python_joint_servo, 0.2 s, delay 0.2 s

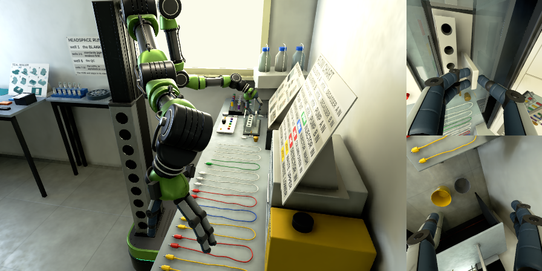R joints 65 58 39 -25 -108 -45, 340 -879 322, 17 -27 -95, 91 -33 26, 126, tips 0 -75 146, 12 74 147, -12 74 147. L joints 21 -2 89 51 -44 130, 561 293 108, 33 -22 -92, 93 -12 36, 11, tips 0 14 144, 12 -15 146, -12 -13 145. Torso joints 825. Base. Camera 458 -1247 757, -13 87 -47, 99 13 -3
right.servo_j([1.138, 1.007, 0.688, -0.444, -1.878, -0.793])
right.gripper.move(0.126)
right.move_thumb(0.000, -0.075, 0.146)
right.move_index(0.012, 0.074, 0.147)
right.move_middle(-0.012, 0.074, 0.147)
left.servo_j([0.369, -0.032, 1.553, 0.888, -0.761, 2.262])
left.gripper.move(0.011)
left.move_thumb(0.000, 0.014, 0.144)
left.move_index(0.012, -0.015, 0.146)
left.move_middle(-0.012, -0.013, 0.145)
torso.move(0.825)
base.move(0.000, 0.000, 0.000)

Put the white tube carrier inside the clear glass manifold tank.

right.servo_j([1.137, 1.008, 0.684, -0.444, -1.877, -0.791])
left.servo_j([0.368, -0.030, 1.594, 0.854, -0.789, 2.312])
left.gripper.move(0.009)
left.move_index(0.012, -0.012, 0.145)
left.move_middle(-0.012, -0.012, 0.145)
